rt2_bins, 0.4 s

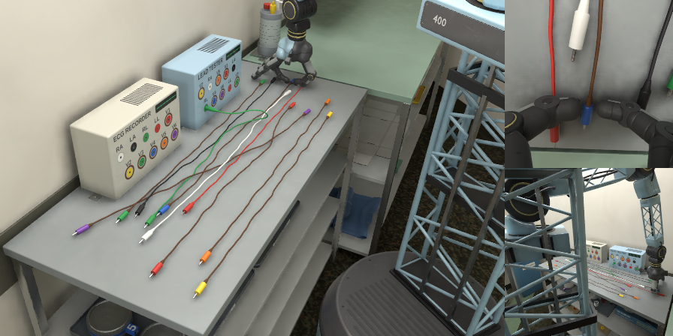R 108 -669 3, -6 -11 -99, 64 -77 5, 15, tips 0 -20 156, 30 125 157, 0 18 160, -30 124 157. Base. Camera 1052 678 790, -42 -70 -57, -87 49 4

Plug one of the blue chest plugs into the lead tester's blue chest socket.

0 128 128 128 128 128 128 248 128 132 128 128 128 128 128 122 128 128 128 128 128 128 128
